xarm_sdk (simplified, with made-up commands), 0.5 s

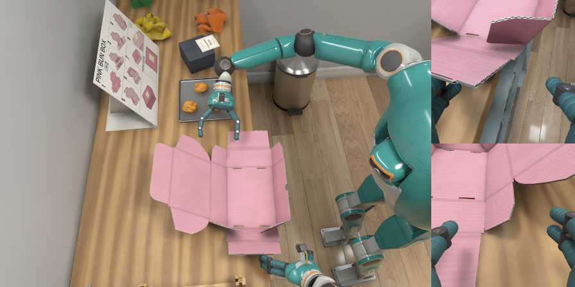R 596 -248 62, 23 84 -49, 97 -19 15, 105, tips 0 -62 146, 12 61 146, -12 60 147. L 481 180 57, 26 -70 -67, -96 -14 -23, 100, tips 0 59 146, 12 -58 147, -12 -57 146. Base. Camera 654 468 1115, -3 -54 -84, -99 15 -5
right.set_servo_cartesian([595.5, -248.2, 61.7, 163.3, -59.2, 93.6])
right.set_gripper_position(710)
right.move_thumb(0.0, -62.0, 145.7)
right.move_index(11.5, 60.7, 146.4)
right.move_middle(-11.5, 60.2, 146.8)
left.set_servo_cartesian([481.3, 179.9, 56.5, -161.1, -45.2, -95.3])
left.set_gripper_position(673)
left.move_thumb(0.0, 59.2, 145.7)
left.move_index(11.5, -58.1, 146.9)
left.move_middle(-11.5, -57.4, 146.4)
base.move(0.0, 0.0, 0.0)

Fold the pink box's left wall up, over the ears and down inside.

right.set_servo_cartesian([610.3, -189.2, 34.8, 163.6, -59.5, 92.8])
right.move_thumb(0.0, -62.5, 145.6)
right.move_index(11.5, 60.2, 146.2)
right.move_middle(-11.5, 60.3, 146.7)
left.set_servo_cartesian([481.3, 180.0, 55.9, -161.2, -45.2, -95.3])
left.set_gripper_position(674)
left.move_thumb(0.0, 59.3, 145.7)
left.move_index(11.5, -58.1, 146.8)
left.move_middle(-11.5, -57.7, 146.4)
